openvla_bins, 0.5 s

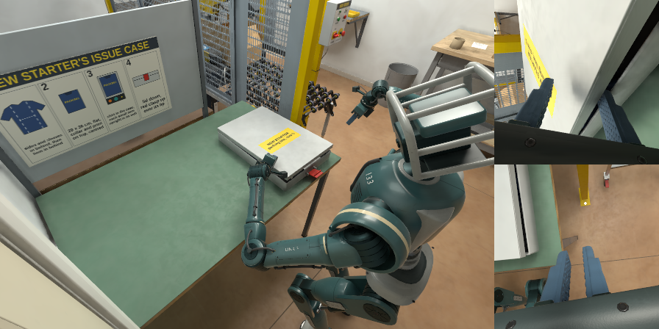R 504 -212 1259, -27 51 82, 67 -51 54, 16. L 112 -4 1159, 34 -18 92, -39 87 31, 55. Base. Camera 907, 2 -71 -70

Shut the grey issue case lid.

128 128 128 128 128 128 38 126 130 127 128 128 128 126 128 128 128
